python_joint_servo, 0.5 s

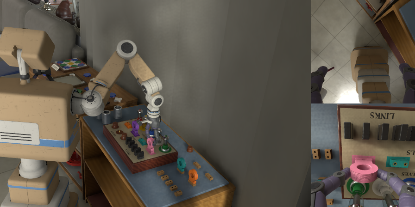R joints 134 17 102 128 48 16 91, 168 -542 136, 0 1 -100, 85 52 1, 42, tips 0 -28 145, 0 30 145. L joints 132 -3 -113 80 -73 43 -99, 404 69 255, 0 0 -100, 0 -100 0, 126, tips 0 75 146, 0 -74 147. Torso joints 395. Base. Camera -1255 -582 1079, 89 2 -46, 5 -100 6
right.servo_j([2.332, 0.302, 1.776, 2.236, 0.833, 0.277, 1.593])
right.gripper.move(0.042)
right.move_thumb(0.000, -0.028, 0.145)
right.move_index(0.000, 0.030, 0.145)
left.servo_j([2.310, -0.044, -1.969, 1.395, -1.279, 0.742, -1.731])
left.gripper.move(0.126)
left.move_thumb(0.000, 0.075, 0.146)
left.move_index(0.000, -0.074, 0.147)
torso.move(0.395)
base.move(0.000, 0.000, 0.000)

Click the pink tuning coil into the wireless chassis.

right.servo_j([2.367, 0.273, 1.731, 2.240, 0.842, 0.331, 1.588])
right.gripper.move(0.051)
right.move_thumb(0.000, -0.034, 0.145)
right.move_index(0.000, 0.035, 0.146)
left.servo_j([2.309, -0.042, -1.968, 1.398, -1.278, 0.740, -1.730])
